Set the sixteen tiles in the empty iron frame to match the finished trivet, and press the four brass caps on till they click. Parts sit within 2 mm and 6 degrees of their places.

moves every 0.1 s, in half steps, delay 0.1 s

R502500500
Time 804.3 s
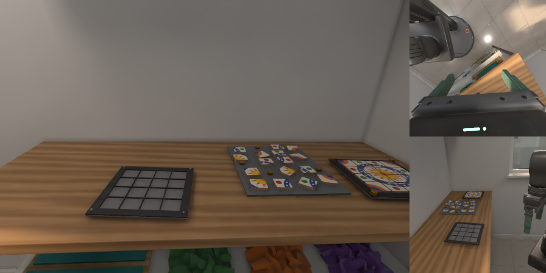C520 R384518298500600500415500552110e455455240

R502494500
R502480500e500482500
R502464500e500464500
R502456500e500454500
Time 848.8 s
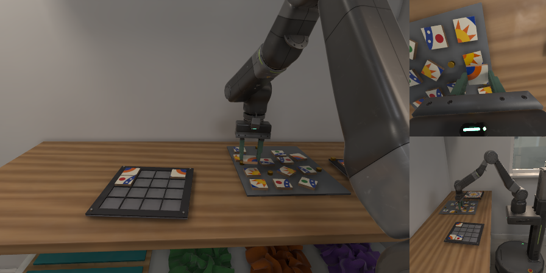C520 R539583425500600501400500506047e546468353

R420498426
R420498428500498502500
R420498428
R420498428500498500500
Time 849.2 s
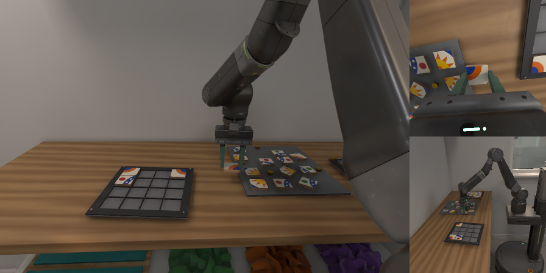C520 R521583410500600500400500505047e539464343

R420498428
R420498428
R420498428498498502500
R420498428
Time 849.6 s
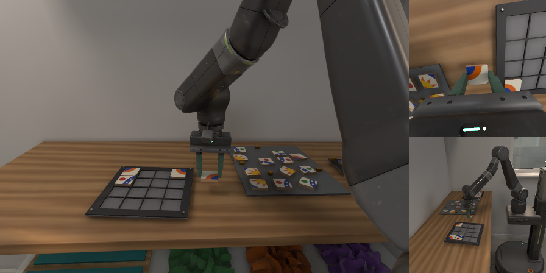C520 R503583395501600500400501504047e531461334

R420500428500498500500
R422502428500498500500
R431510437
R444516450500498502500
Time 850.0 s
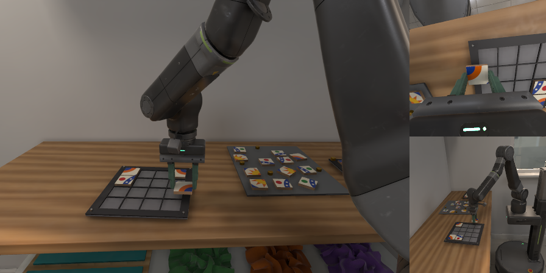C520 R486584380501600500400501503047e524460326

R468520469
R489518487
hold
R502502500
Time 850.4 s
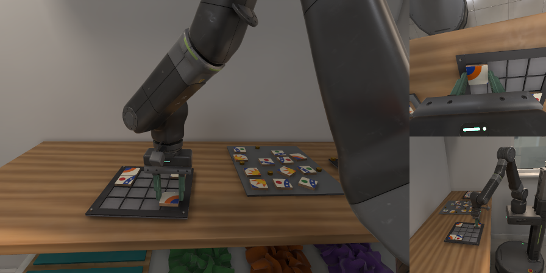C520 R479588374500600500400500502047e519462324

hold
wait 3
R504498500
hold
hold
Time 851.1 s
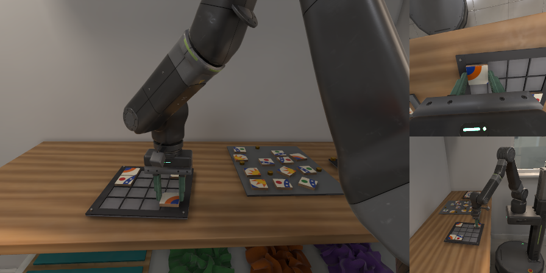C520 R480588375500600500400500502047e519462324

hold
R504506498500498500500
R504514498
R502516498
R502512498
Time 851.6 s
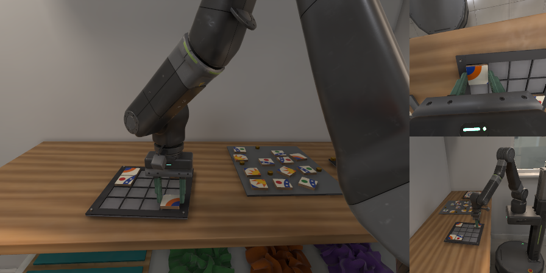C520 R480590374500600500400500501047e518463325

hold
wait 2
R502498500500500500510
hold
hold
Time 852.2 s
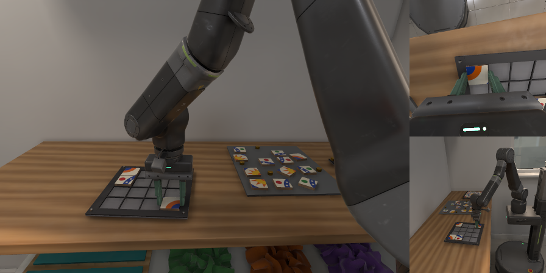C520 R480592374500600500400500501047e517463325

hold
hold
hold
R502484498
R508470499500502500500
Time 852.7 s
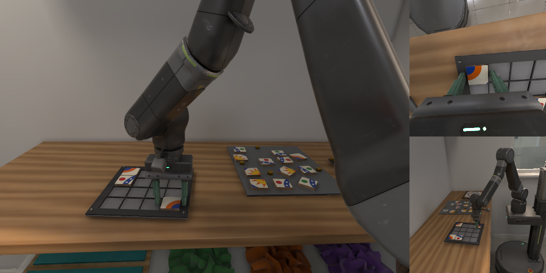C520 R480592374500600500400500501057e517464325

R531464509500506502500
R560470518500512500500
R585480523500514500500
R598490528500516500500
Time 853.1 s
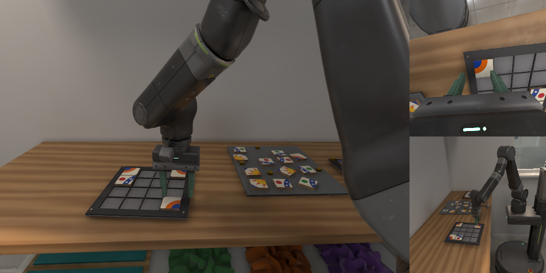C520 R486585376500600500400500506057e523460324

R604496531500516500500
R604498531500514500500
R606500529500514500500
R606498529500514500500
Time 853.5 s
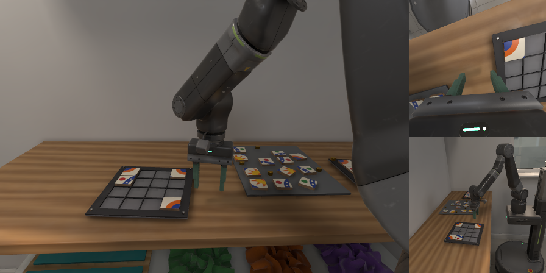C520 R508584383500600500401500517057e534457327

R606498529500514498500
R604498531500516498500
R604500529502516498500
R604500529502514498500
